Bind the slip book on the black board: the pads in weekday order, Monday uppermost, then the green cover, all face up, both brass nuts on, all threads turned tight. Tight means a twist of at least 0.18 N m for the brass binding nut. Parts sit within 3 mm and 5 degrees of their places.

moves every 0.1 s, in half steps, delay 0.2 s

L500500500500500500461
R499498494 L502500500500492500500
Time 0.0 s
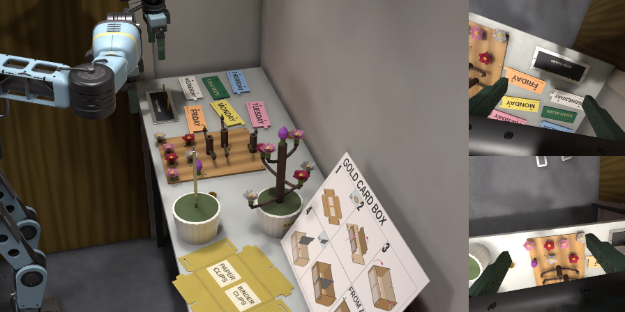C537 R428738627500600500466500594110e423683550 L439737699500600501466499594110e369690730

R496494485 L506500501500480500500
R490486468 L510498501500470500500
R486480452 L512498501500466500500
R482474435 L512498501500464500500
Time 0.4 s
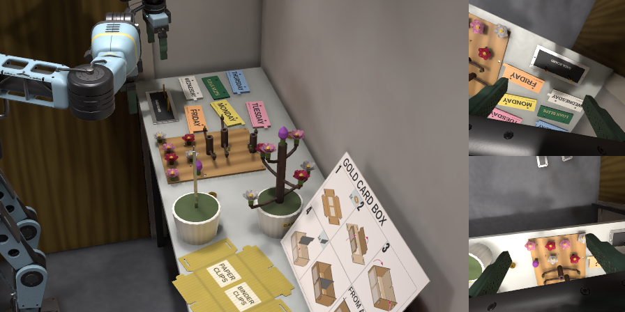C537 R427736623500600500466500594110e423682546 L441737699500600501454499589109e369690729

R479470425 L512500501500464500500
R476466418 L510500503500464500500
R474466414 L510500501500466500500
R476464414 L512498501498470500500
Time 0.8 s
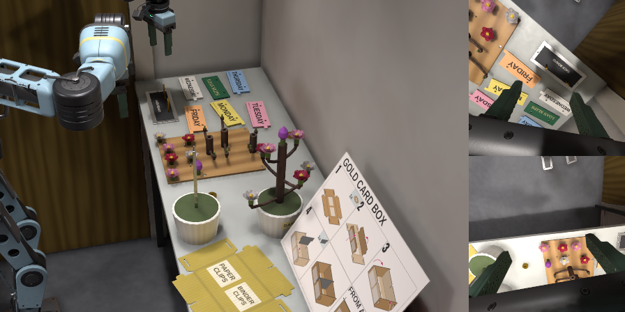C537 R424731610500600501466500594110e419680535 L443737700500600500435499576071e371690727

R476466416 L516498504500474498500
R477470425500500502500 L527498507500482498500
R480474435 L543498509500492500500
R486478450 L545498510
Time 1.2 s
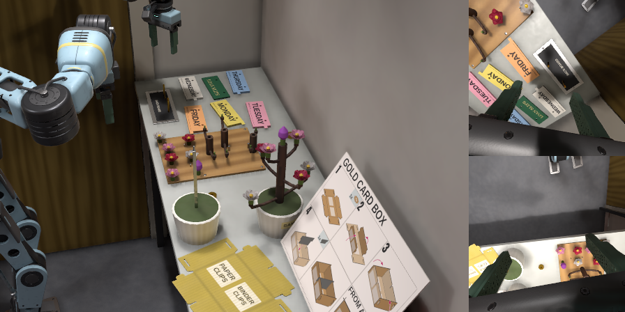C537 R418723592501600501466500594110e409677518 L446737700500600500420500560071e372690724

R490486465 L535498506
R494492481 L522498505
hold
hold
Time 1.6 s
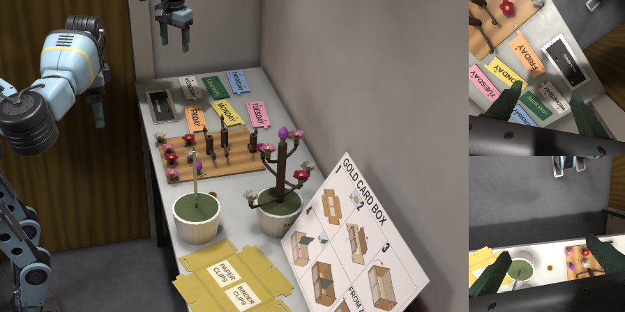C537 R415719582500600501466499594110e400676508 L454736702500600500419500559071e377686714

hold
hold
B501499499
B504495497
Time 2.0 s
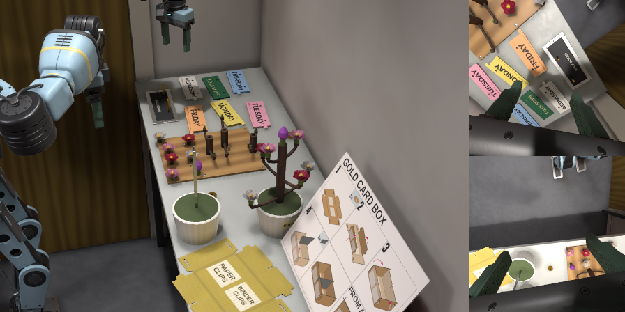C537 R415719582500600500466500594110e400675507 L455736702500600500419500559071e378685712

B508490493
B513485490
B517480487
B520476484
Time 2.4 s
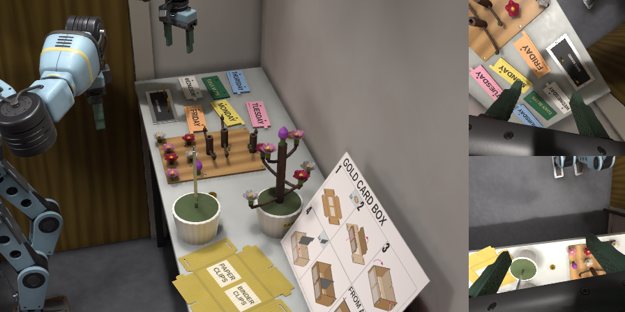C537 R417719579500600500467500594110e401675505 L458736699500600500420500560071e381685710

B522472481
B525469478
B528466477
B529464476
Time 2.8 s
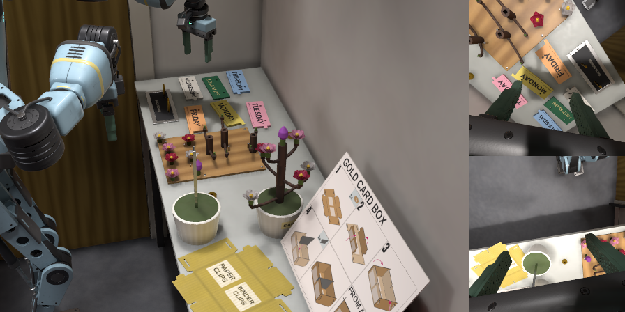C537 R427719567500600500472500596110e406675495 L474736684500600500423500564071e396685700

B530462475
B531461474
B531462474
B530463475
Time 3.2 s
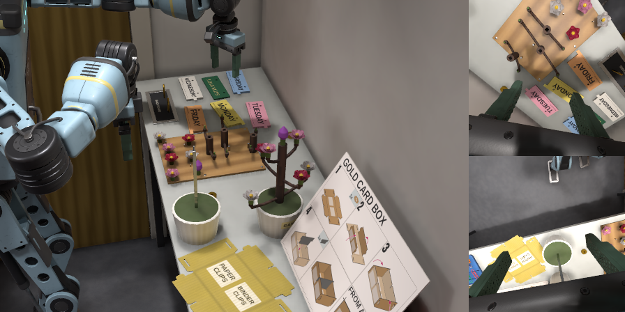C537 R440719549500600500479500598110e413675479 L495736662500600500428500569071e418685684

B529464475
B527466477
B525468479
B523471481
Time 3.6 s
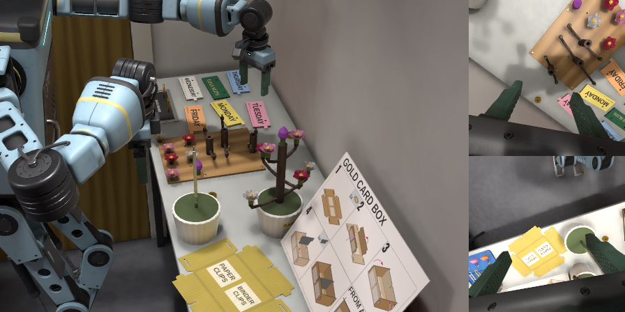C537 R452719526500600500488500599110e420675457 L517736635500600500434500575071e444685661

B520476483
B517480486
B513485489
B509489493
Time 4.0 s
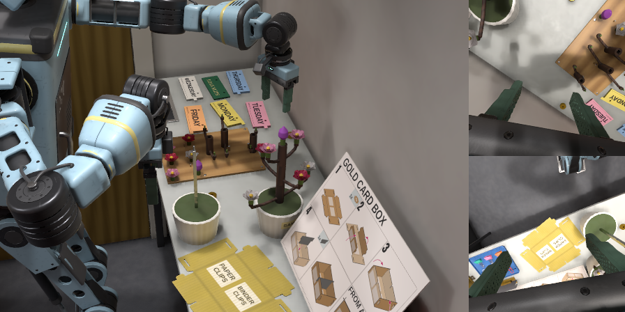C537 R458719513500600501492499600110e423675447 L528736619500600500438500578071e455685650

B504494496
hold
hold
hold
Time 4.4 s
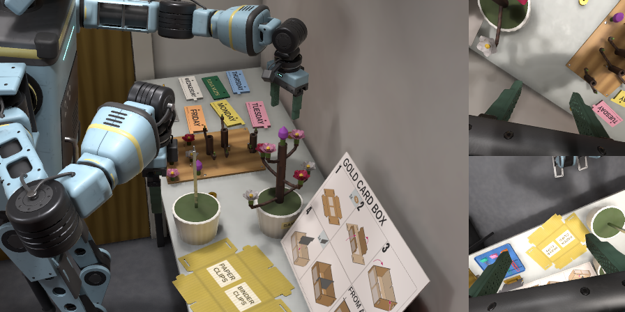C537 R461719508500600501494499600110e424675441 L532736612500600500439500579071e461685643

hold
hold
hold
hold
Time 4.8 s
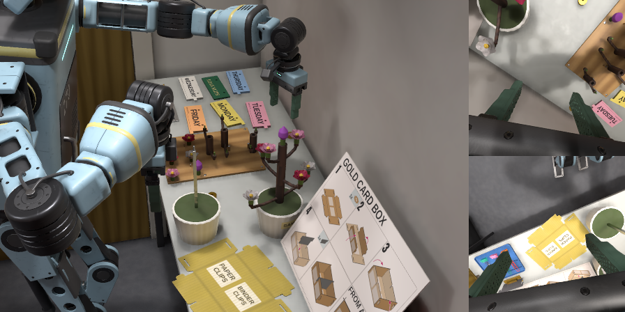C537 R460719509500600500494500600110e424675441 L532736613500600500439500579071e461685644

L500500500
hold
hold
L493500509500496500500
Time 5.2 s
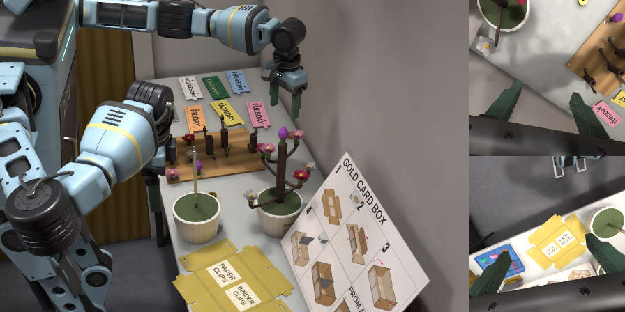C537 R460719509500600500494500600110e424675441 L532736612500600500439500579071e461685643

L483500522500492500500
L466502542500484500500
L452502559500478500500
L440502573500472500500
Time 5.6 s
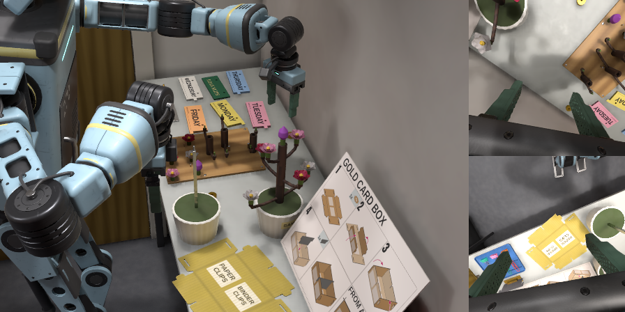C537 R460719508500600500494500600110e424675441 L529736615500600500436500577071e461686648

L433502580500468502500
L431502582500468502500
L433502582500468502500e447514598
L433502580500468502500e442508592
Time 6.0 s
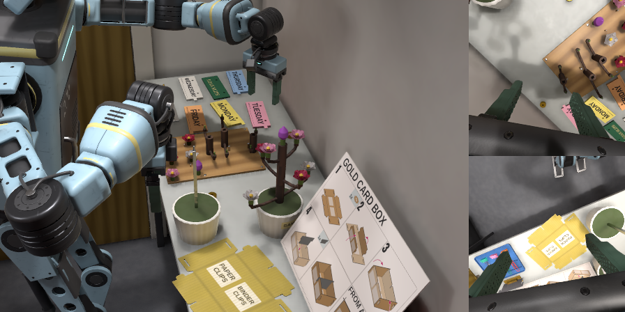C537 R460719509500600500494500600110e424675441 L517737631500600500421500561071e454693671

L433502582500468502500e437508585
L433502580500468500500e433506580
L433504582500468500500
L433502580500468502500
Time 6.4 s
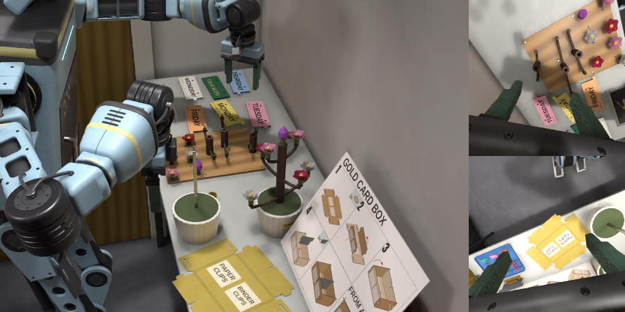C537 R460719509500600500494500600110e424675441 L503737649500600500409500541071e442695691

L433500580500468502500
L433502580500468502500
L433502580500468500500
L433502580500470500500
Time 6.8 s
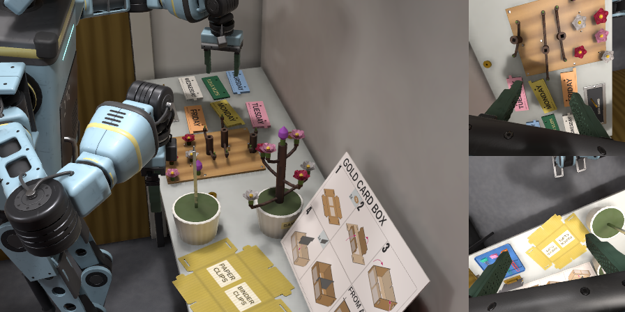C537 R460719509500600500494500600110e424676441 L489738666500600500402500518071e427695707

L435502581500470500500
L440502575500470502500
L445502566500474502500
L460502547500482500500
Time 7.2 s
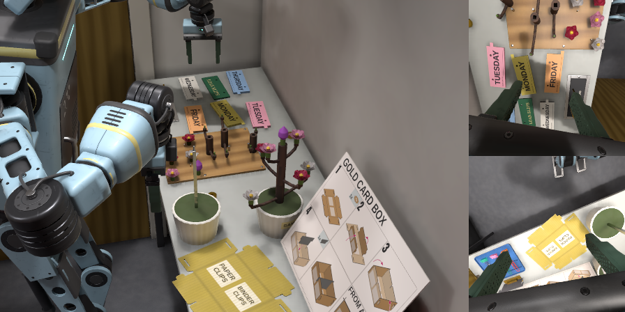C537 R460719509500600500494500600110e424676441 L473738686500600500400500492071e404690719

L476500529500488500500
L490500513
hold
hold
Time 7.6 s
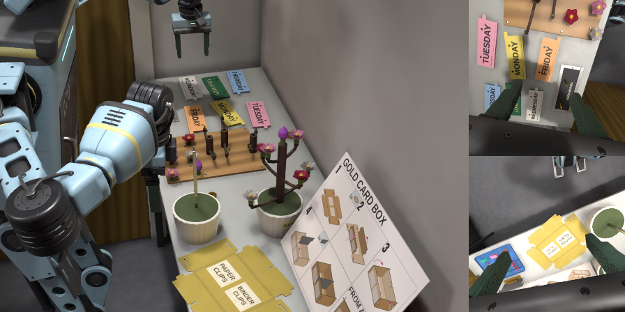C537 R460719509500600500494500600110e424676441 L467738693500600500402500483071e396686722

hold
R500508500500500502500e504512499 L500510500
R500522500e512532500 L500524500500500502500e506516503
R500538500500500504500e518550498 L498538500500500504500e507528505
R502544500e519558496 L498544500e507536507
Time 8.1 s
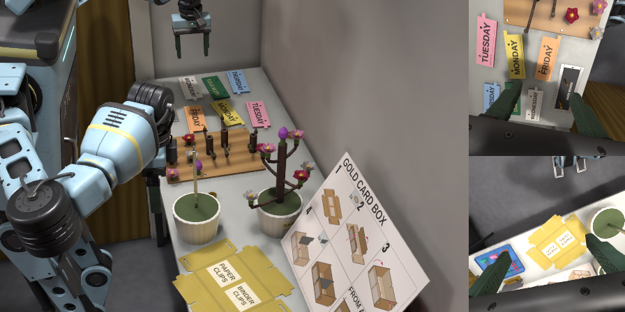C537 R460720509499600500494500600110e424676441 L467740693500600500402500483071e395686722

R500548500e517562496 L500548500500500500500e505538507
R498554500500500500500e515566496 L500554500e505542507
R498550500e513564496 L500548500e503538506
R500546500e512562498 L500546500e503538504
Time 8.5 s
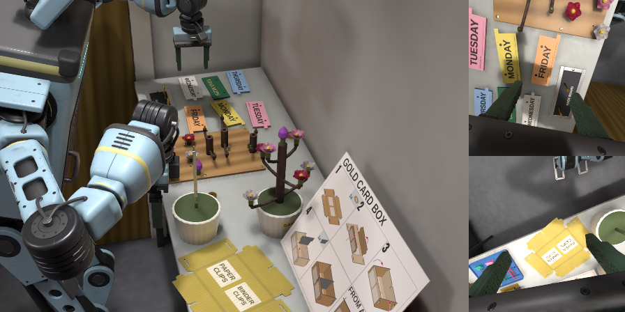C537 R460731509497600500494500600110e428688440 L467751693497600500402497483071e397694723

R500546500500500502500e512556500 L502536500e501534504
R500556500499500506500e512552500 L500536500e501532504
R498564500499500508500e512556500 L500538500e501532504
R496568500499500510500e512560501 L500540498e502534502
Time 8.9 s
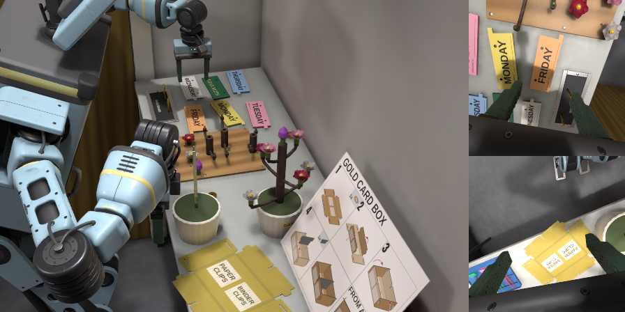C537 R460744509496600500494500600110e431704440 L467762693498600500402498482071e397704725

R498560500499500508500e510554501 L502534500502500498500e502530502
R498552500499500508500e508548501 L500534500e502530502
R498550500501500506500e506542501 L500534500e500528502
R498552500501500506500e506546499 L500536502e500528502
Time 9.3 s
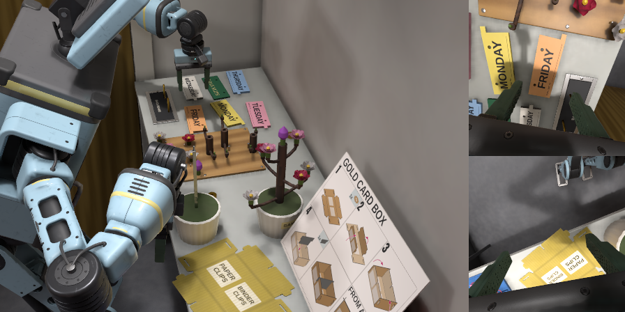C537 R460756508490599499494500600110e433714440 L467769693498600500402498482071e398709725

R496558500499500508500e508552501 L502540500e500532502
R496554500499500506500e508548501 L500540498e500530500
R496548500500500504500e504544500 L502536500500500498500e500526500
R496544500500500504500e504540500 L502534500e498524500
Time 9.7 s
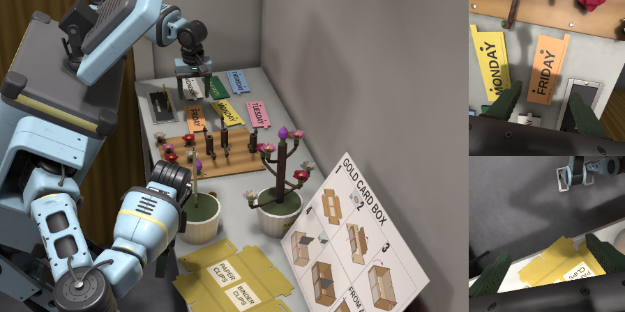C537 R459767508484599499494500600110e435724440 L467777693499600500402499483071e398716726

R498540500500500504500e506536501 L500530500e500522500
R498538500500500504500e506534501 L500530500e500520500
R498532500500500504500e506536501 L500528500e500520500
R498522500e506528501 L500518500e500514500
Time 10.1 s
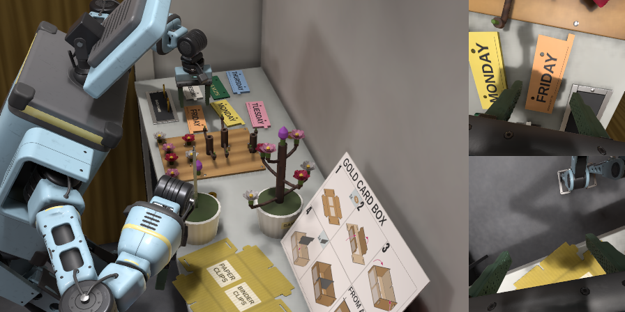C537 R458776508482598499494500600110e435733440 L467784693500600500402500482071e398721726

Le500504500
R500502500
hold
hold
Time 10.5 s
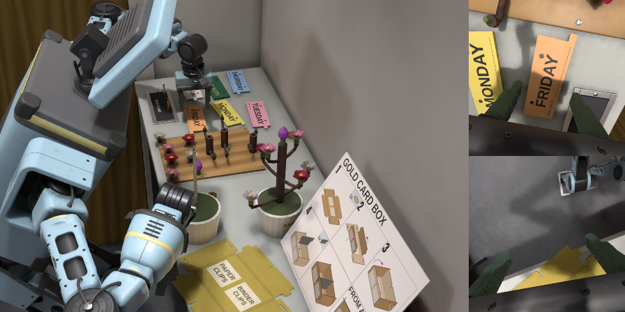C537 R458780508480598499494500600110e436738440 L467786693500600500402500482071e398724726

hold
L500512500
L502524500500500498500
L502538500
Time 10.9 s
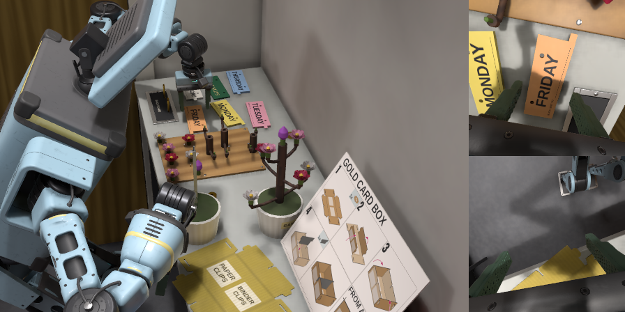C537 R458780508480598499494500600110e436738440 L467787693500600500402500482071e398724726

L500546500
L500540500
L500526500
L500512500
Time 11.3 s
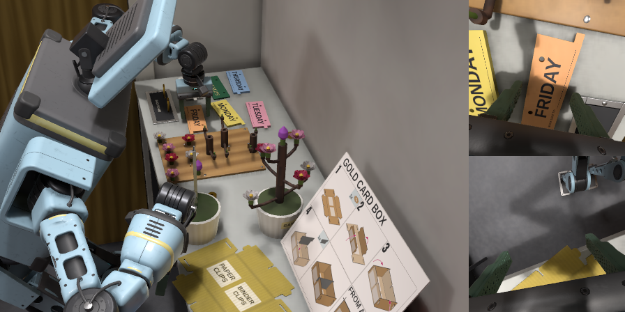C537 R458780508480598499494500600110e436738440 L467795693500600500402500482071e398726726

hold
hold
L500502500498500500481
hold
hold
